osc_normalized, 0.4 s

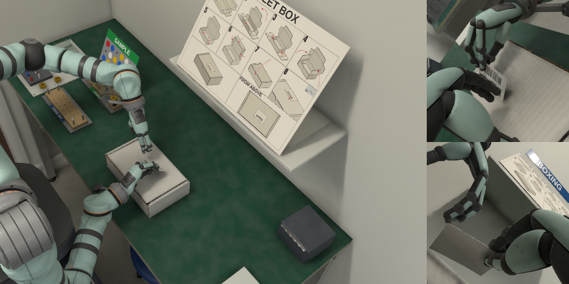R 447 -54 109, 88 5 -47, 47 3 88, 0, tips 12 37 104, 19 43 106, 2 46 105. L 470 55 119, 1 9 -100, 11 99 9, 67, tips 13 1 105, 17 -79 105, 3 -79 105. Base. Camera 11 -763 1216, 45 47 -76, 77 -63 6

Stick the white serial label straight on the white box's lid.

[-0.044, -0.013, -0.086, 0.000, 0.000, 0.000, 1.00, 0.000, 0.000, 0.000, 0.000, 0.000, 0.000, 0.000, 0.000, 0.000, -0.061, -0.100, -0.071, 0.000, 0.000, 0.000, -0.66, 0.000, 0.000, 0.000, 0.000, 0.000, 0.000, 0.000, 0.000, 0.000, 0.000, 0.000, 0.000]
